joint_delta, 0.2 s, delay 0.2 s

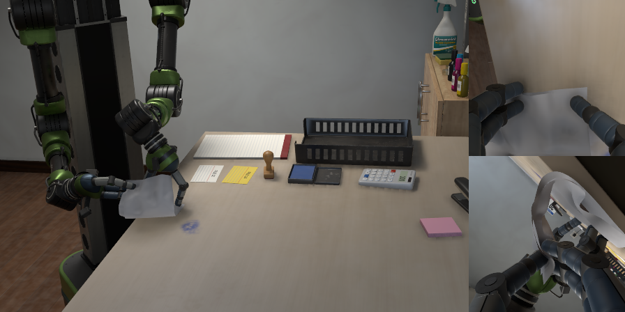R joints 15 -12 91 -37 51 -88, 547 -169 67, 69 72 0, -48 47 -74, 0, tips 0 -7 146, 12 3 147, -12 4 147. L joints -38 29 77 -38 -92 -112, 575 -84 17, 0 -1 -100, 81 59 0, 51, tips 0 35 145, 12 -34 146, -12 -33 147. Torso joints 501. Camera 1964 -700 714, -80 48 -36, 53 84 -6

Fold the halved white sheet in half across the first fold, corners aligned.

R499500497501510488500t500517491i500486493m500486493 L506443643498438438499t500500500i500500500m500500499
